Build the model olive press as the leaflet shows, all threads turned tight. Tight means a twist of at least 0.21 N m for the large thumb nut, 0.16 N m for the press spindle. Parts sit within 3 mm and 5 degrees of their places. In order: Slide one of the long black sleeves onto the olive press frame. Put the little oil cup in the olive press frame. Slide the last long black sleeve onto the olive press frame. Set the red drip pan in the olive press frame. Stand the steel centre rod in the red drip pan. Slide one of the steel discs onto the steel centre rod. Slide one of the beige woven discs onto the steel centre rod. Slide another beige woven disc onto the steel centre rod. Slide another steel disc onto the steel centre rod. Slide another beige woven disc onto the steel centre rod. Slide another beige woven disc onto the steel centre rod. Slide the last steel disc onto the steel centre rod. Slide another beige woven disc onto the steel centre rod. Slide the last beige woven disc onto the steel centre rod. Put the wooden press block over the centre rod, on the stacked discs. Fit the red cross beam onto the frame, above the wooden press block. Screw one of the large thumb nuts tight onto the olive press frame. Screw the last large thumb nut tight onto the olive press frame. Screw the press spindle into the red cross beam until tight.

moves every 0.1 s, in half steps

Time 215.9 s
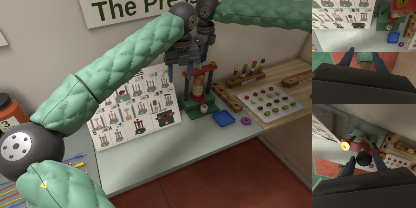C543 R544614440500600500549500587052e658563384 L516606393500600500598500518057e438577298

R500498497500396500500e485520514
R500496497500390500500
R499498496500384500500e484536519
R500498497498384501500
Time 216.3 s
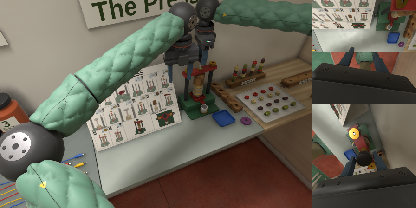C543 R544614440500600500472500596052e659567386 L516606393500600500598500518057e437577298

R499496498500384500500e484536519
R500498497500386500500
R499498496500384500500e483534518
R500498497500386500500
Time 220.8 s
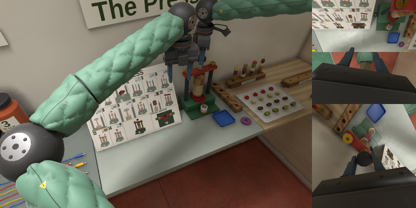C543 R544615440500600500485500401043e645536365 L516606393500600500598500518057e438577298

R500498497500498500510
R500498497500488500509e496532528
R500498497500450500500e512552546
R502498499500410500500
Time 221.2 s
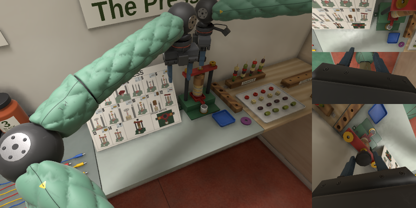C543 R543615440500600500500500400053e648539368 L516606393500600500598500518057e438577298

R502498499500388500500
R502496496500378500500
R502496496500378500500e505556539
R500496497500378500500
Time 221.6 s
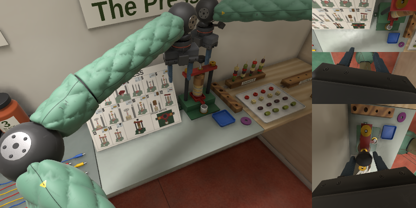C543 R544615440500600500575500433052e654548375 L516606393500600500598500518057e437577298

R499498496500380500500
R500498497500380500500e497550535
R500498497500378500500
R500496497500376500500e492546529
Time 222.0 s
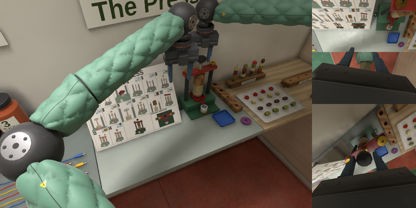C543 R544615440500600500599500514052e657557381 L516606393500600500598500518057e437577298

R500498497500380500500
R500498497500382500500
R500498497500388500500e488542524
R500498497500394500500e484524515
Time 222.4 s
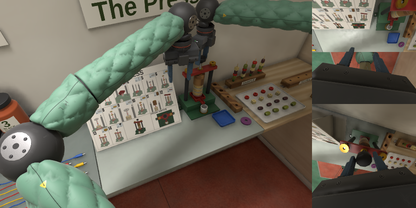C543 R544616440500600500556500583052e659564385 L516606393500600500598500518057e437577298

R499494496500396500500
R499496496500390500500e483530518
R500498497500386500500
R500498497500384500500
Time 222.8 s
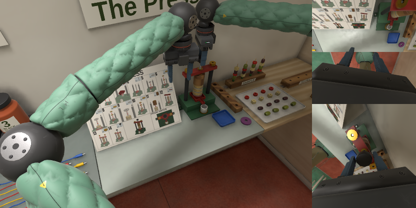C543 R544615440500600500481500598052e659568386 L516606393500600500598500518057e438577298

R499498498500384500500e484538519
R500498497500384500500
R500496497500384500500
R500498497500382500500e483534518
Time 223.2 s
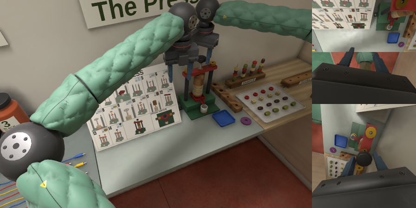C543 R544615440500600500414500551052e660574389 L516606393500600500598500518057e438577298

R500496497500386500500
R499496496500382500500
R500498497500384500500e481532514
R500498497500382500500
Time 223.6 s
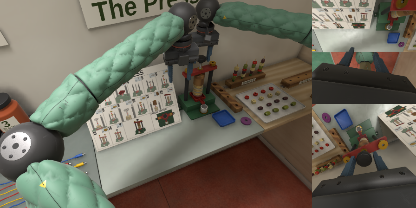C543 R544616440500600500404500471052e660579391 L516606393500600500598500518057e437577298

R500496497500388500500
R499496496502420499500
R498498497500466500500
R498496497500492500500
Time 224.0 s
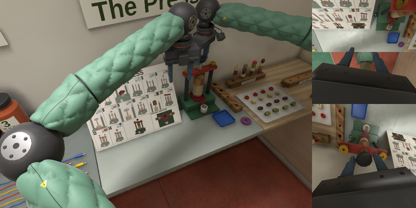C543 R544615440500600500434500425052e660582393 L516606393500600500598500518057e437577298

hold
hold
R500496497500504500484e484500502
R500496497500512500500
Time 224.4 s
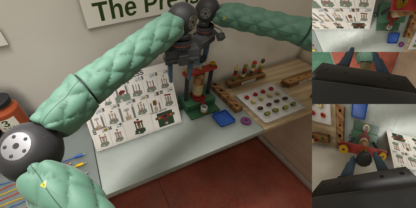C543 R544615440500600500434500425049e660582393 L516606393500600500598500518057e437577298

R500496497500550500500
R500496497500590500500
R500496497500612500500e485486496
R500496497500616500500
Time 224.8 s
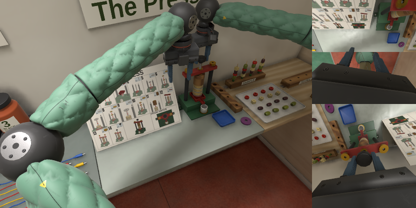C543 R544616440500600500405500470043e660579391 L516606393500600500598500518057e437577298

R500496497502616499500
R500496497500616500500e481482494
R500496497500618500500
R500496497500618500500
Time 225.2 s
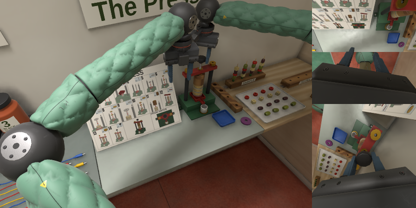C543 R544616440500600500413500550043e660574389 L516606393500600500598500518057e437577298

R500496497502618499500e479484496
R500496497499618498500
R499496496500616500500e480480493
R500496497500616500500
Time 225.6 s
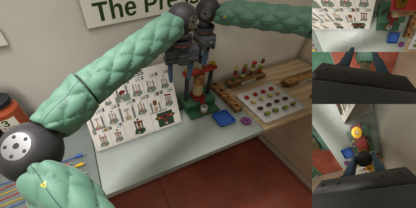C543 R544616440499600500478500598043e660569387 L516606393500600500598500518057e437577298

R500496497499618498500e474478492
R500496497499618498500
R499496496500616500500e473476491
R500496497500616500500
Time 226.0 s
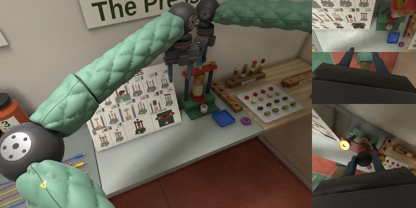C543 R544616440500600500558500581043e658562383 L516606393500600500598500518057e437577298

R500496497500618500500
R500496497500620500500e470476490
R500496497500620500500
R500496497500620500500e466472485
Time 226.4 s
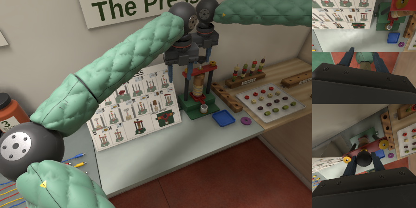C543 R544616440500600500600500510043e656555379 L516606393500600500598500518057e437577298

R500496497500622500500
R500496497500620500500
R500496497500622500500e460470483
R500496497500624500500
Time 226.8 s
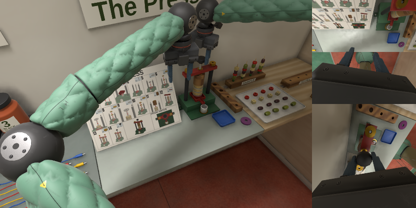C543 R544616440499600500572500430043e653547374 L516606393500600500598500518057e437577298

R500496497502624499500
R500496497500622497500e449472479
R500496497500606497500
R500496497500564500500
